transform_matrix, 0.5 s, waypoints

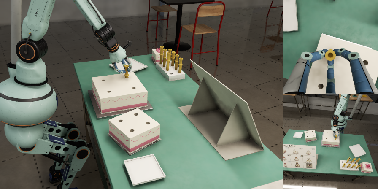R 394 -176 149, 46 8 -89, -33 -91 -25, 14, tips 0 -16 146, 14 7 146, -11 6 145. Base. Camera -190 -1422 779, 42 76 -50, 88 -47 1
matrix: 0.827 -0.328 0.456 0.394 -0.403 -0.912 0.077 -0.176 0.391 -0.247 -0.887 0.149; gripper: 0.014; thumb: 0.000 -0.016 0.146; index: 0.014 0.007 0.146; middle: -0.011 0.006 0.145
base: 0.000 0.000 0.000

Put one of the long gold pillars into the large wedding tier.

matrix: 0.826 -0.328 0.457 0.394 -0.404 -0.912 0.075 -0.176 0.392 -0.246 -0.886 0.139; gripper: 0.012; thumb: 0.000 -0.017 0.146; index: 0.015 0.007 0.145; middle: -0.012 0.006 0.145
